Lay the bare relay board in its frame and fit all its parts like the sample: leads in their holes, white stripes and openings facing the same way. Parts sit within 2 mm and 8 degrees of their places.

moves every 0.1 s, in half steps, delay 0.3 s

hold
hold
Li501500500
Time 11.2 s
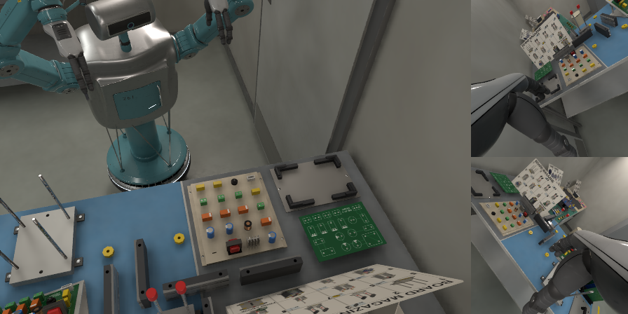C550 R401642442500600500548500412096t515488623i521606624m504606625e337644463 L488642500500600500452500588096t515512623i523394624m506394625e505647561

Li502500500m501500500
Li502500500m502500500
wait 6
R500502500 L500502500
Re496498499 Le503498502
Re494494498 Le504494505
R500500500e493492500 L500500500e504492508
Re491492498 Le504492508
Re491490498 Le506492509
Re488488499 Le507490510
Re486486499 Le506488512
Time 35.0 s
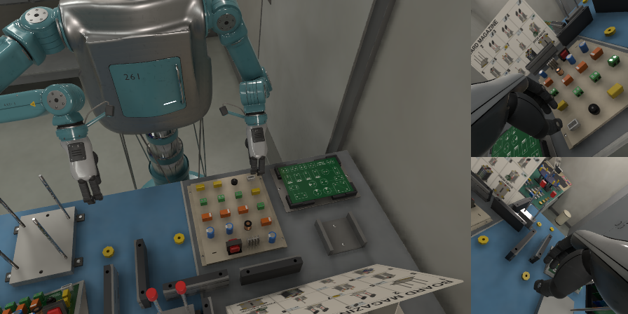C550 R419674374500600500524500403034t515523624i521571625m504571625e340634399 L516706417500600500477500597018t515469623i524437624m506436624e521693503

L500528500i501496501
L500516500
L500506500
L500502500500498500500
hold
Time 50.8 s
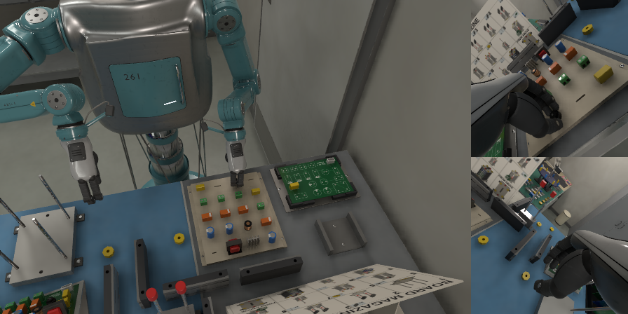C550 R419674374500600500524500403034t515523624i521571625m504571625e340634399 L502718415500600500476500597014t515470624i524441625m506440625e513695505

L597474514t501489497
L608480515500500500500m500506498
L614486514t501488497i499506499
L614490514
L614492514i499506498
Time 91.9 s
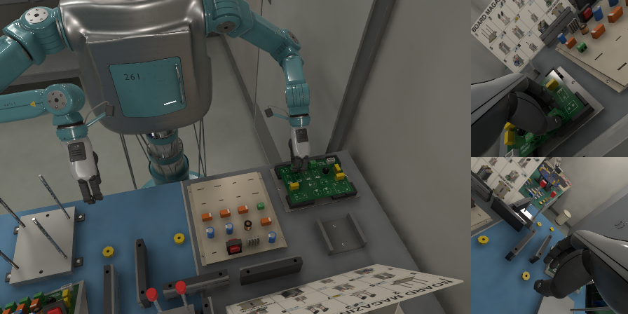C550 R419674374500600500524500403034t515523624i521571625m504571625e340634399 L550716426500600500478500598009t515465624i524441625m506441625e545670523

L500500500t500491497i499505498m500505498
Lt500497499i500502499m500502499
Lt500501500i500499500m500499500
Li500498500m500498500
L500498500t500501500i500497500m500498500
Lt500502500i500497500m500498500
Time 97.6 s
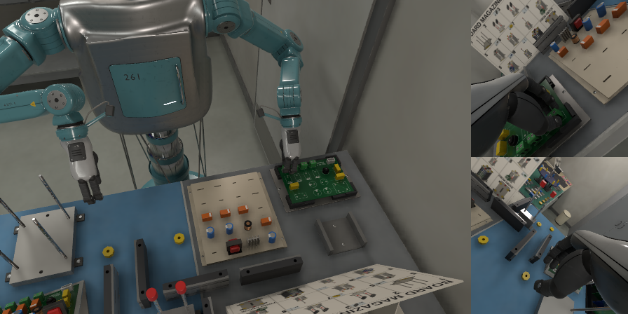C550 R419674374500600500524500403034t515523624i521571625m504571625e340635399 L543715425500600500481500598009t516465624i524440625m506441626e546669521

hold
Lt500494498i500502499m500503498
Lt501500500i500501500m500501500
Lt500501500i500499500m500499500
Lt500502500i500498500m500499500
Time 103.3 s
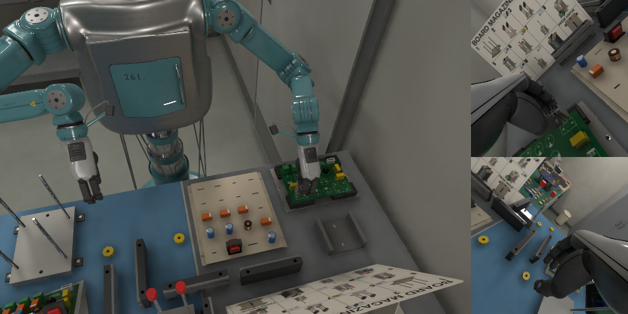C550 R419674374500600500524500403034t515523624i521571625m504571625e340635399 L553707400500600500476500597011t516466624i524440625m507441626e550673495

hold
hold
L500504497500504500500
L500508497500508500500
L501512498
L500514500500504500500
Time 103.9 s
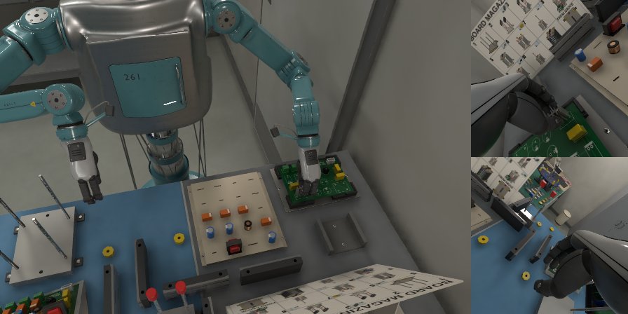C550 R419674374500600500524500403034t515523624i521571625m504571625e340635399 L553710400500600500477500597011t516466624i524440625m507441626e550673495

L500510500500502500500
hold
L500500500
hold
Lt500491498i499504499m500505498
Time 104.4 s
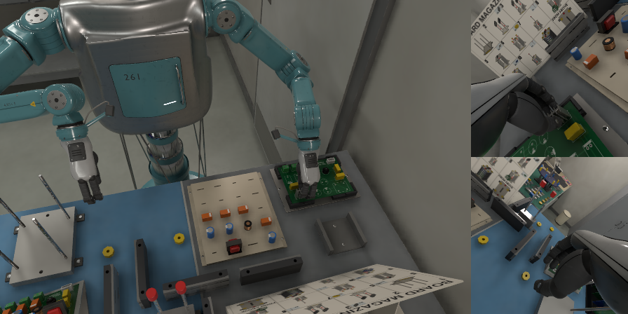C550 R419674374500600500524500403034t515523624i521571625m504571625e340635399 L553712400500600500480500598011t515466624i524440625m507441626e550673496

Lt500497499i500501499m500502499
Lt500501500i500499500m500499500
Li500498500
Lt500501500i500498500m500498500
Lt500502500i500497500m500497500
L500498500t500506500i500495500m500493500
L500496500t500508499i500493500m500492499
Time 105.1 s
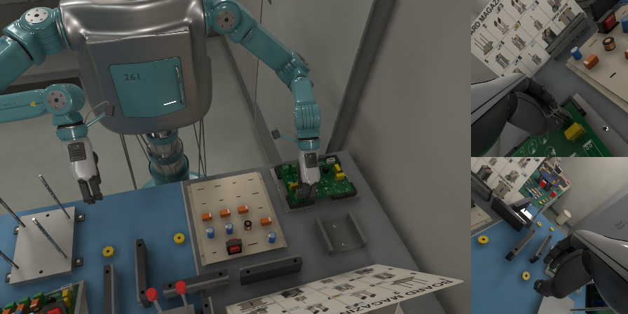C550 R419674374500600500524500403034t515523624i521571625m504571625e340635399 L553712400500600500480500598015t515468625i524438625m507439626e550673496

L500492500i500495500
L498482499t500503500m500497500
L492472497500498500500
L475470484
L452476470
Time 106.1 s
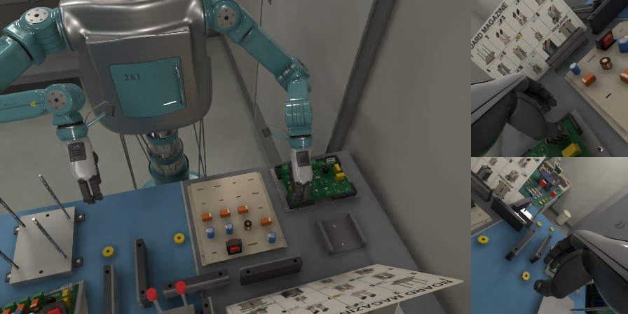C550 R419674374500600500524500403034t515523624i521571625m504571625e340635399 L542705393500600500478500598031t515476625i524430625m507430625e546676484

L419514451
L423524453500498500500
L431532459
L455542474
L481548489
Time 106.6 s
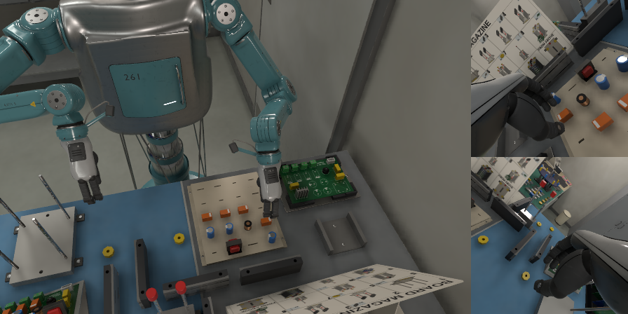C550 R419674374500600500524500403034t515523624i521571625m504571625e340635399 L520707380500600500477500597031t515476625i524430625m507430625e534683468

L497540498
L500524500
L500510500
L500504500
hold
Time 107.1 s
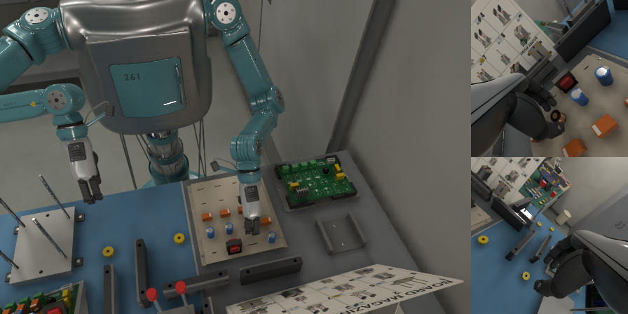C550 R419674374500600500524500403034t515523624i521571625m504571625e340635399 L512717375500600501476499597031t515476625i524430625m507430625e528685466

L502500501
hold
hold
Lt500494500i500504500m500506500
hold
Lt500494500i500504500m500506500
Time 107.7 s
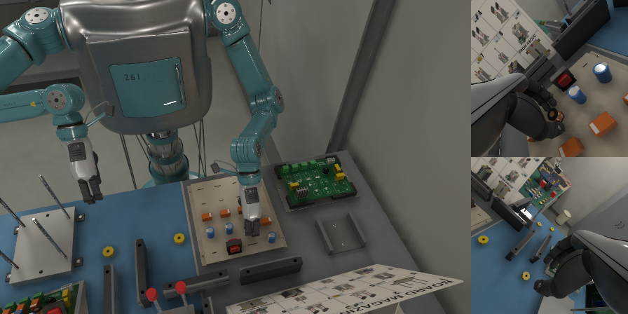C550 R419674374500600500524500403034t515523624i521571625m504571625e340635399 L512718375500600500476500597031t515476625i524430625m507430625e528685467

Lt500495500i500504500m500506500
Lt500496500i500504500m500506500
L500498500t500495500i500504500m500506500
L500490500t500500499i500505500m500501499
L502480501t500500499i500505500
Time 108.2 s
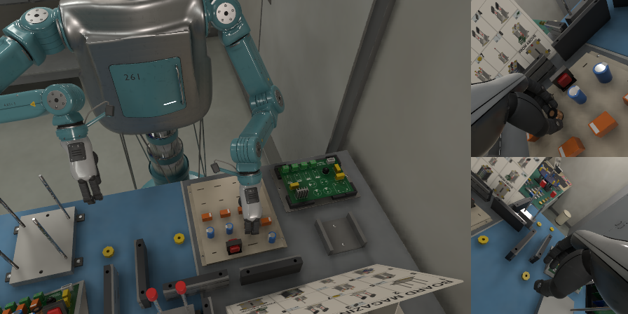C550 R419674374500600500524500403034t515523624i521571625m504571625e340635399 L512718375500600500476500597017t515469625i524437625m507439626e528685467

L512468507t500493498i500501499m499505498
L525458516t501487497i499501499m499506498
L549456531
L570460544i499503499
L583468553i499505498m500506498
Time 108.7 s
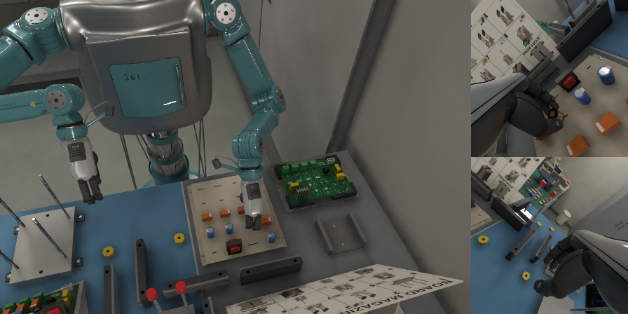C550 R419674374500600500524500403034t515523624i521571625m504571625e340635399 L515712377500600500476500597014t515468624i524439625m506440626e531684467

L586474556
L589482555500498500500t500491498
L589486555i500504499
L587490557t500490497
L587492557t500488497i499504499
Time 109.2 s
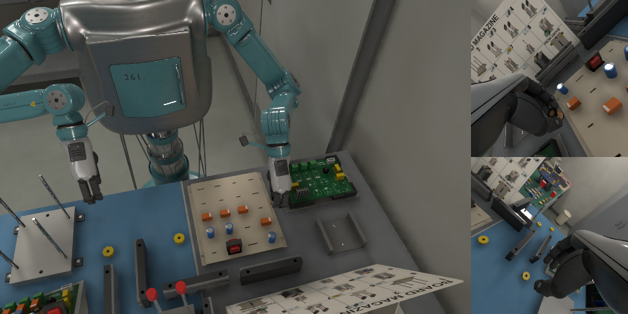C550 R419674374500600500524500403034t515523624i521571625m504571625e340635399 L536704390500600500476500597013t516468625i523439625m506440626e544678482

L590496556t500487496i499505498m500507497
L590500556
L589508555
L584516552
L562532541
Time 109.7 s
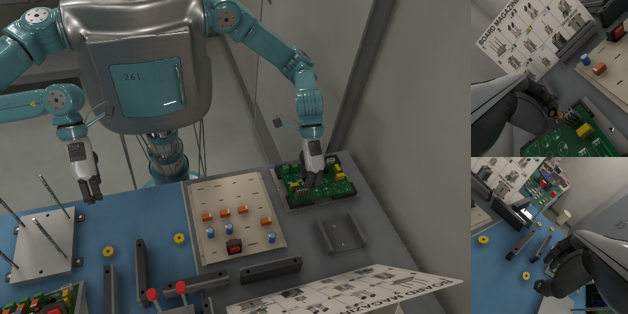C550 R419674374500600500524500403034t515523624i521571625m504571625e340635399 L559702405500600500476500597013t516467625i524439625m507440626e553668500

L535546523
L513544509
L503532502t499489497i499505499m499506498
L500516500t499491497i499504499
L500506500
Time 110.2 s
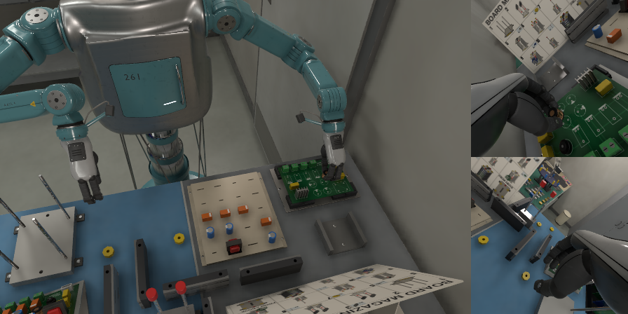C550 R419674374500600500524500403034t515523624i521571625m504571625e340635399 L572711414500600500476500597013t516467625i524439625m507440626e553666508

hold
hold
L500502500
L501506498
L501512498
L500514500
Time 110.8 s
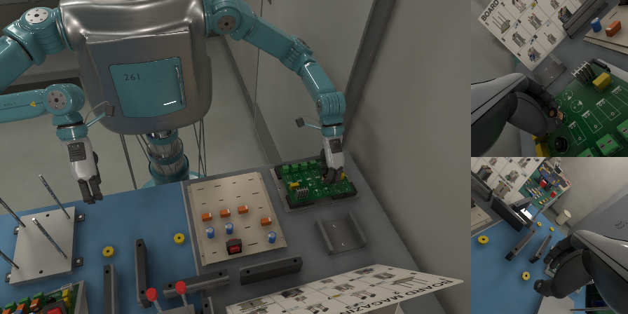C550 R419674374500600500524500403034t515523624i521571625m504571625e340635399 L573713414500600500476500597013t515468624i524438625m506441626e553667508

hold
hold
hold
Lt500495499i500502500m500503499
Lt501500500i500501500m500501500
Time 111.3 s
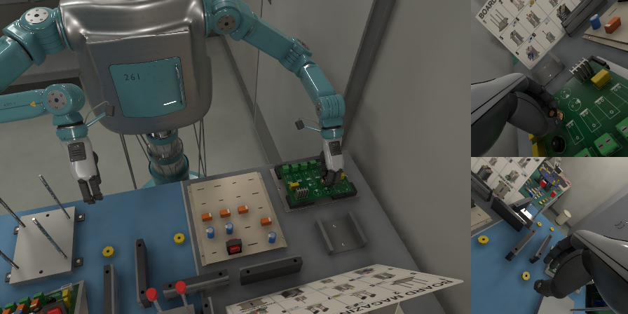C550 R419674374500600500524500403034t515523624i521571625m504571625e340635399 L573715414500600500476500597013t515468624i524439625m506441626e552668508

Lt500501500i500499500m500499500
Lt500501500i500498500m500498500
Lt500502500i500497500m500497500
Lt500502500i500497500m500497500
L500496500t500508500i500492500m500490500
L500492500t500510499i500489500m500488499
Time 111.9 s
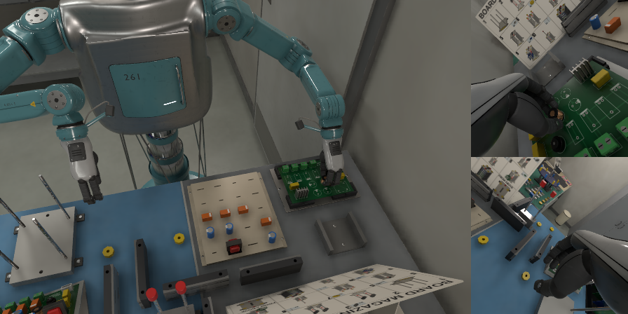C550 R419674374500600500524500403034t515523624i521571625m504571625e340635399 L573715414500600500476500597018t515470625i524436625m506438626e552668508

L498480499i500492500
L492470494t500504500i500497500
L472466477
L451468462
L430474446
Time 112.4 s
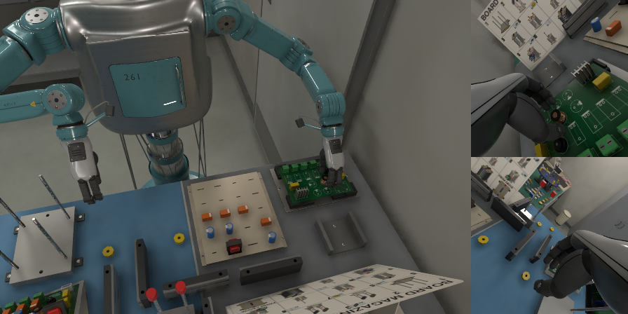C550 R419674374500600500524500403034t515523624i521571625m504571625e340635399 L572711413500600500476500597040t515480624i524426625m506426625e553667508

L420480436
L415486433
L414490434
L413492433
L414494432
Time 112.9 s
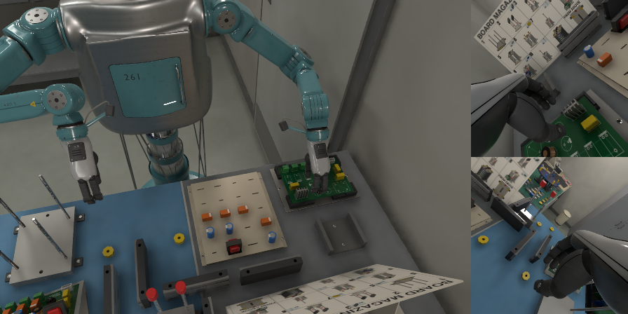C550 R419674374500600500524500403034t515523624i521571625m504571625e340635399 L557705401500600500476500597040t515481625i524426625m506425625e553670498

L415496433
L414500434
L414502434
L415504433
L415506433
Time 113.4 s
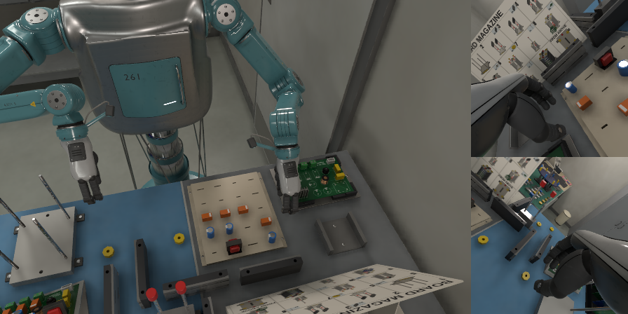C550 R419674374500600500524500403034t515523624i521571625m504571625e340635399 L532704382500600500476500597040t515481625i524426625m506425625e541678473

L414510434
L416516436
L424524442
L450536461
L476546482
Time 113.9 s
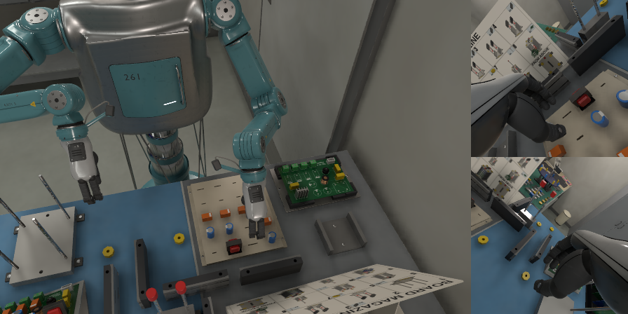C550 R419674374500600500524500403034t515523624i521571625m504571625e340635399 L512706366500600501476499597040t515481625i524426625m506425625e529680457

L494540495
L498528499
hold
hold
L502500501
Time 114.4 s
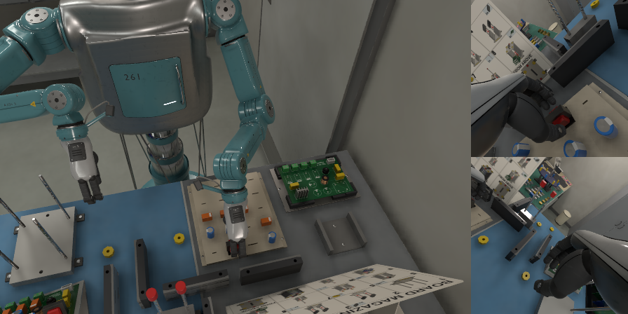C550 R419674374500600500524500403034t515523624i521571625m504571625e340635399 L502715358500600500475500597040t515481625i524426625m506425625e518681450

hold
L500500500
hold
Lt500493500i500505500m500505500
L500500500500502500500
Lt500494500i500505500m500505500
Lt500499500i500505500m500505500
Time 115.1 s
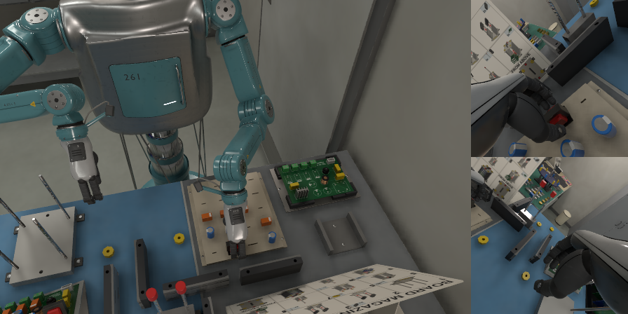C550 R419674374500600500524500403034t515523624i521571625m504571625e340635399 L502716358500600500476500597040t515480625i524426625m506425625e518681451

Lt500501500i500505500m500505500
Li499500500m500505500
Lt500492498i499501499m500501499
Lt501485497i499503499m500502499
Lt501481495i499507498m500505497
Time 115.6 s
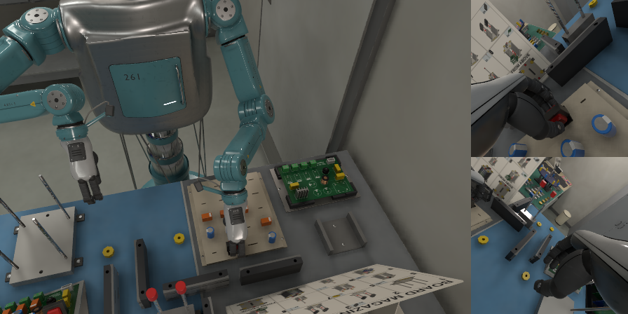C550 R419674374500600500524500403034t515523624i521571625m504571625e340635399 L502716358500600500476500597028t515477625i524434626m506433626e519681451

Lt501484496m500507497
L500494500i499509498m500508497
L500484500
L509472504
L523460512
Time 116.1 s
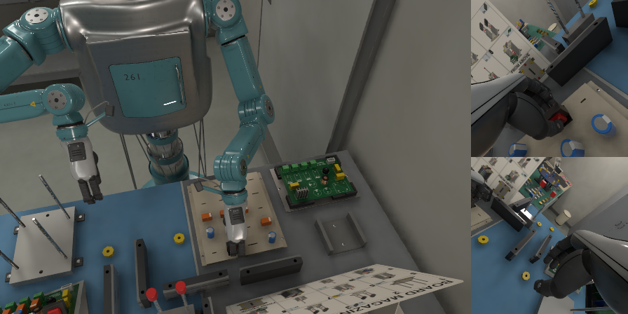C550 R419674374500600500524500403034t515523624i521571625m504571625e340635399 L502716359500600500476500597025t515473624i523433625m506433625e519681451

L547454527
L572458543
L590468553
L596474558
L598480559
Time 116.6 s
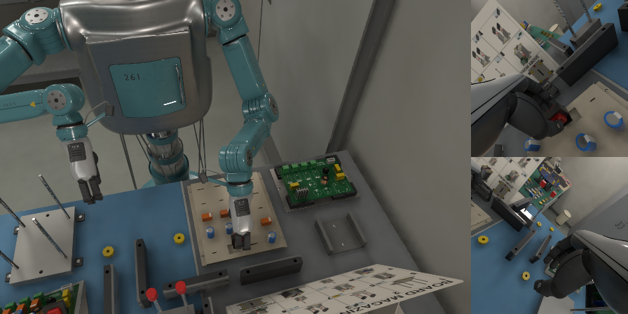C550 R419674373500600500524500403034t515523624i521571625m504571625e340635399 L509707363500600500476500597025t515473624i523433625m507433625e526680454

L599486561
L599490561
L601492559
L601496559
L599498561
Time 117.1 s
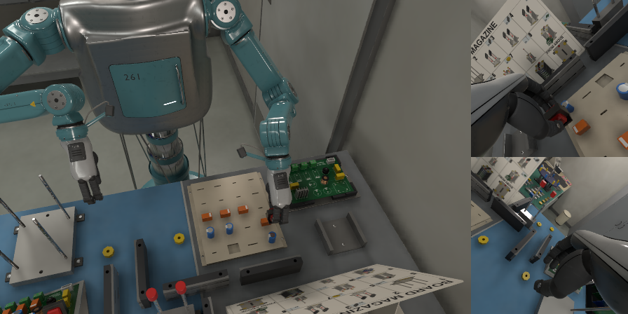C550 R419674374500600500524500403034t515523624i521571625m504571625e340635399 L535702378500600500477500597025t515473624i523433625m507433625e542677472

L599500561
L599502561
L599508561502498501500
L598514559
L590522553
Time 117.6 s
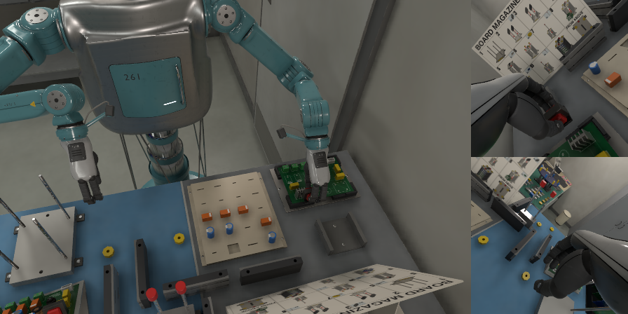C550 R419674374500600500524500403034t515523624i521571625m504571625e340635399 L561701394500600500477500597025t515473624i523433625m507433625e553669490

L572528543
L549532528
L522532514
L506522505
L502510501
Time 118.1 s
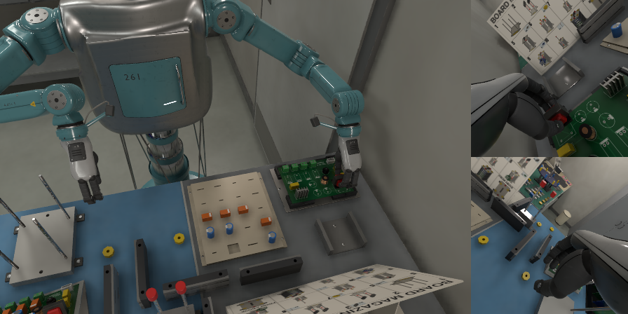C550 R419674374500600500524500403034t515523624i521571625m504571625e340635399 L583707408499600500476500597025t515473624i523433625m507433625e556665499

L500502500
Lt502485496
hold
L500500500
L497504500
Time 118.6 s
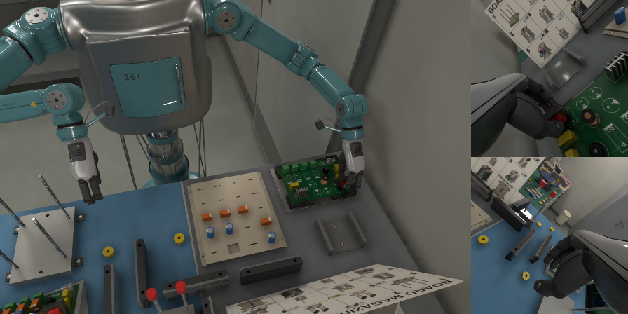C550 R419674374500600500524500403034t515523624i521571625m504571625e340635399 L585711409500600500476500597025t515473624i523433625m507433625e555666499

L497510500
L497514500
L500512500
hold
hold
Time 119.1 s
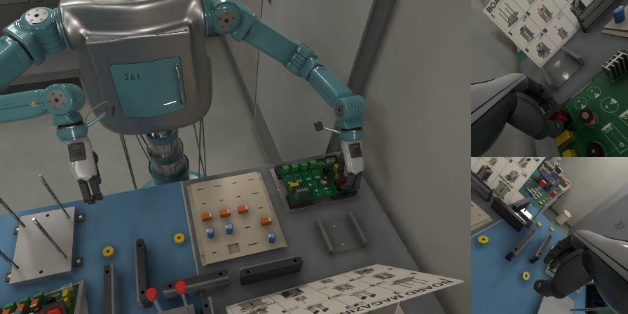C550 R419674374500600500524500403034t515523624i521571625m504571625e340635399 L585713409500600500476500597025t516473624i523433625m507433625e555667499

Lt502488497i500506498m499505498
L500500500500498500500t501496499i500502499m500502499
Lt500501500i500499500m500499500
Lt500501500i500499500m500499500
L500500497t500501500i500498500m500498500
Lt500502500i500497500m500498500
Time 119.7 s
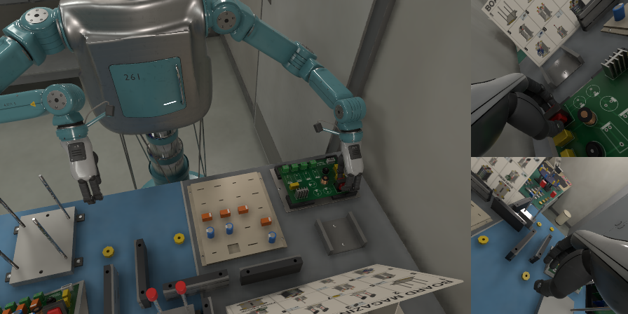C550 R419674374500600500524500403034t515523624i521571625m504571625e340635399 L585713409500600500475500597027t515474624i524433625m507433625e554667499

L501500496t500503500m500497500
L502498497
L501494498
L500486500t501501500
L496476499t501500500
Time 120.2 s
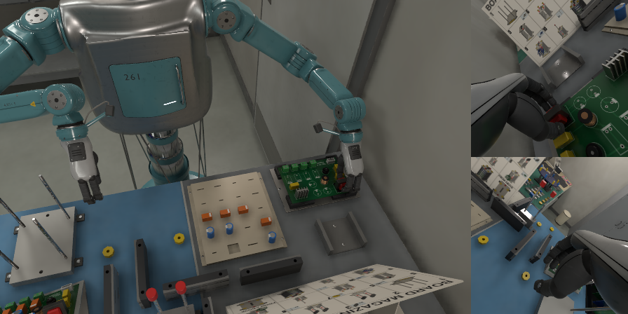C550 R419674374500600500524500403034t515523624i521571625m504571625e340635399 L585713408500600500475500597034t515478624i524429625m507429625e554667498

L488470493
L465474484
L437478474t499500500i500499500
L414484464
L402490461
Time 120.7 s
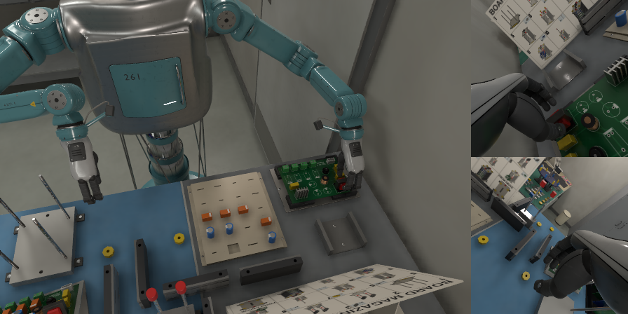C550 R419674374500600500524500403034t515523624i521571625m504571625e340635399 L583708407500600500475500597035t516479624i524429625m507428625e555666498

L398494457
L396496456
L396496456500502500500
L398498457
L398500457
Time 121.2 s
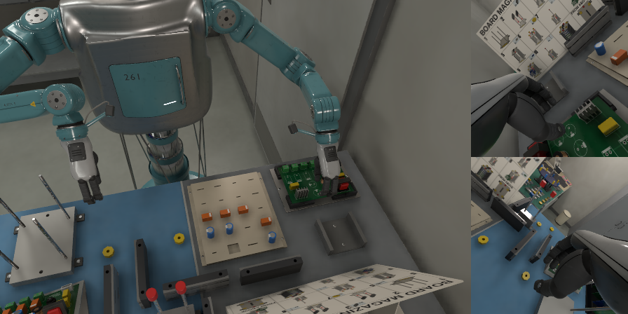C550 R419674374500600500524500403034t515523624i521571625m504571625e340635399 L560705397500600500475500597036t515479624i524428625m507428625e551672490

L398502457
L398502457
L398504457
L398506457
L398508457
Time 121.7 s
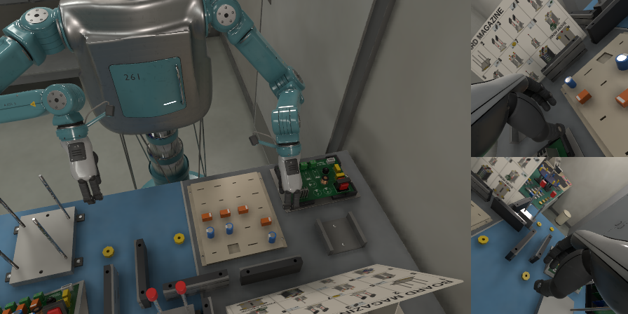C550 R419674374500600500524500403034t515523624i521571625m504571625e340635399 L532705386500600501476500597036t515479624i524428625m507428625e540680475

L399512458
L408520463
L436534475
L465544487
L488540496
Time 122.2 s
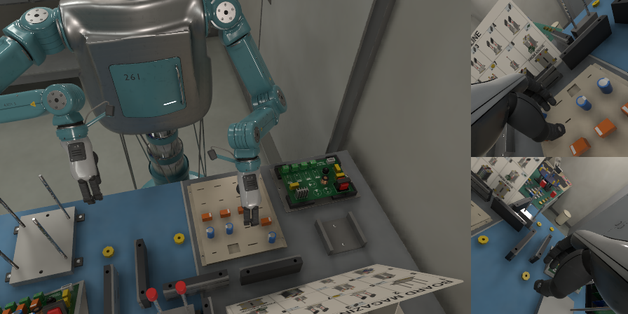C550 R419674374500600500524500403034t515523624i521571625m504571625e340635399 L508707376500600501476499597036t515479624i524428625m507428625e528684462

L498526499
L500512500
hold
hold
hold
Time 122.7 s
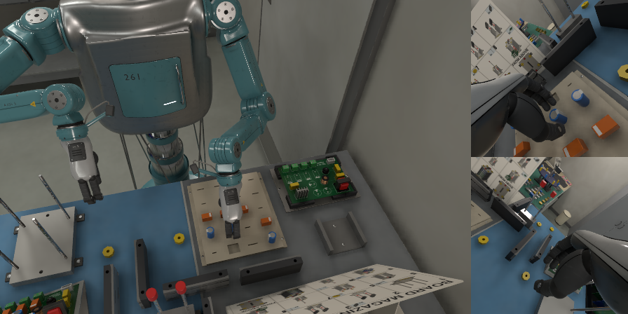C550 R419674374500600500524500403034t515523624i521571625m504571625e340635399 L499716372500600501476499597036t515479624i524428625m507428625e521686460

L500500500498502499500t500494500i500504500m500505500
hold
Lt500495500i500504500m500505500
Lt500495500i500504500m500505500
Lt500496500i500504500m500505500
Lt500495500i500504500m500505500
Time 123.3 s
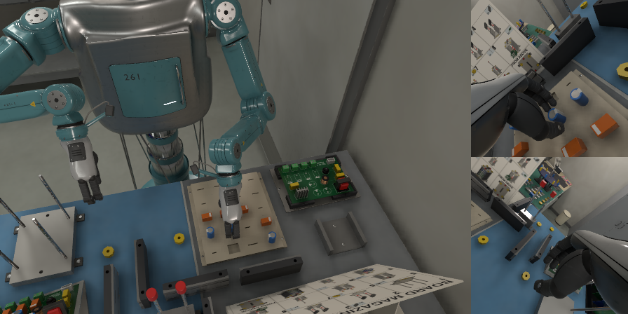C550 R419674374500600500524500403034t515523624i521571625m504571625e340635399 L499716372500600500477500597027t515474624i524432625m506433625e521686461

Lt500496500i500504500m500505500
L500498500t500501500i500504500m500500499
L500492500t500501499i500505500m500499499
L502482501t500495499i500501500m500502499
L514466508t501489497i500501499m500505499
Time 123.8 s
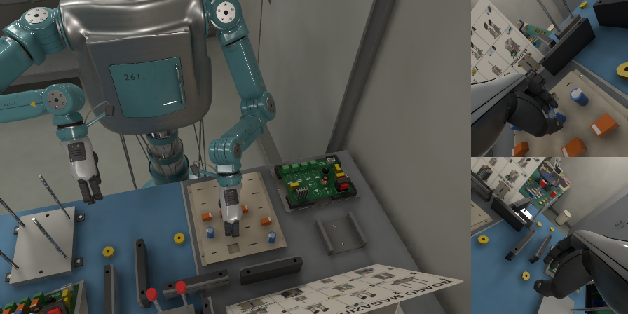C550 R419674374500600500524500403034t515523624i521571625m504571625e340635399 L499716372500600500477500597017t515470625i524437625m507438626e521686461

L530456517t501490498
L554456532t501491498i499503499
L574460544502500501500i499504499m499505498
L587468554t500491498m499506498
L591476555t500490497i499505498
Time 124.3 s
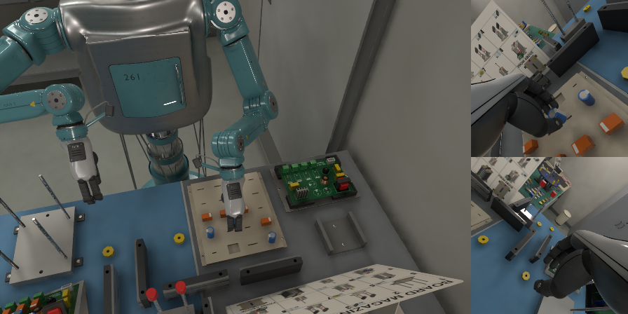C550 R419674374500600500524500403034t515523624i521571625m504571625e340635399 L503708374500600499477501597015t516468624i524437625m507438625e526685463

L592482557t500488497m500506498
L593486556m500506498
L595490557i499505499
L595492557
L595496557m500507497
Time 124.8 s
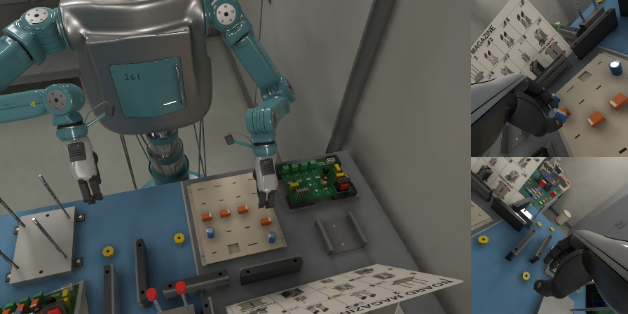C550 R419674374500600500524500403034t515523624i521571625m504571625e340635399 L524702387500600500476500597015t516468624i524438625m506439625e539681475

L595502557
L592508557
L587516554
L566532541
L539544524
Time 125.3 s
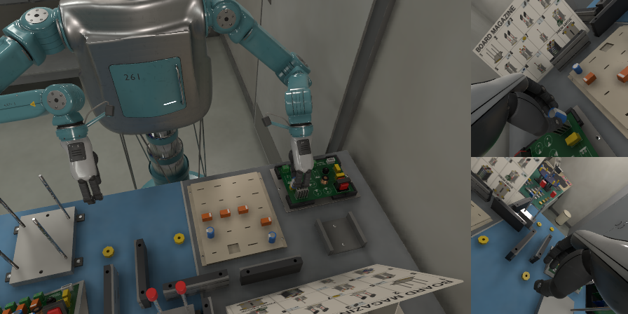C550 R419674374500600500524500403034t515523624i521571625m504571625e340635399 L549700402500600500477500597015t516468625i524438625m506439625e550672495

L517544510
L505534504
L500518500
hold
hold
